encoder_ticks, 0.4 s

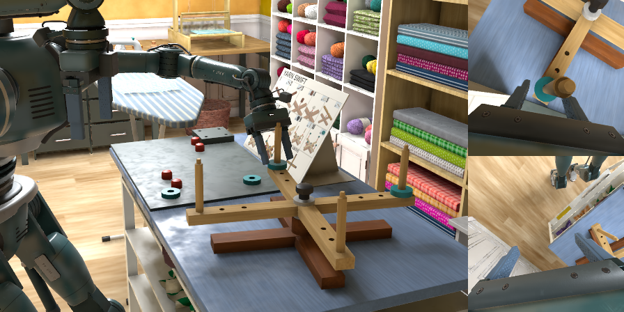R joints -7 127 28 109 -50 93 -148, 354 -326 360, 0 0 -100, 0 100 0, 110. L joints 80 48 -84 79 -85 59 -24, 605 234 120, 33 -39 -86, -77 -64 -1, 62. Torso joints 395. Base. Camera 744 -1241 634, -16 93 -33, 99 17 0
1964,3489,2369,3292,1483,3106,366,110,2961,2599,1094,2945,1084,2722,1778,62,395,0,0,2048

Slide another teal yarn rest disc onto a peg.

1964,3490,2370,3292,1483,3106,367,110,2964,2698,1111,3024,1106,2746,1771,62,395,0,0,2048
